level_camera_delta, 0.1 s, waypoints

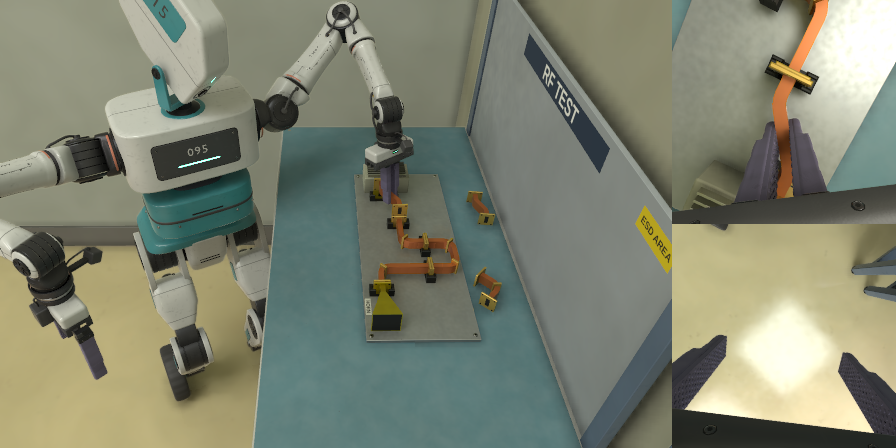R -484 903 628, -1 100 -2, 72 -1 -69, 124. L 163 954 1175, 8 99 -11, -82 0 -58, 12. Base. Camera 1019, 1 67 74, 100 -1 0

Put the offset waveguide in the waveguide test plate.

R499500500500500500500 L499534500500502501488 B500500500
